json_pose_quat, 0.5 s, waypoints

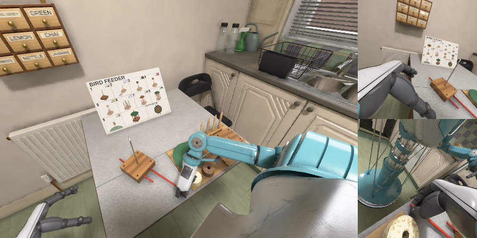R 291 -260 768, -1 0 -100, -21 98 0, 3, tips 15 38 124, 21 56 126, 4 57 125. L 454 32 895, 0 -82 -57, -100 0 0, 96, tips 15 12 123, 21 -106 124, 4 -106 125. Base. Head -45 41. Camera 129 -60 1369, 54 -54 -65, -70 -71 0
{"right": {"position": [0.291, -0.260, 0.768], "rotation": [0.003, 0.103, -0.995, 0.000], "gripper": 0.003, "thumb": [0.015, 0.038, 0.124], "index": [0.021, 0.056, 0.126], "middle": [0.004, 0.057, 0.125]}, "left": {"position": [0.454, 0.032, 0.895], "rotation": [0.326, 0.628, -0.626, 0.328], "gripper": 0.096, "thumb": [0.015, 0.012, 0.123], "index": [0.021, -0.106, 0.124], "middle": [0.004, -0.106, 0.125]}, "base": [0.000, 0.000, 0.000], "head": [-0.782, 0.707]}

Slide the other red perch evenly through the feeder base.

{"right": {"position": [0.332, -0.251, 0.768], "gripper": 0.000, "thumb": [0.018, 0.051, 0.120], "index": [0.021, 0.046, 0.122], "middle": [0.004, 0.052, 0.123]}, "left": {"position": [0.453, 0.032, 0.895]}, "head": [-0.780, 0.708]}
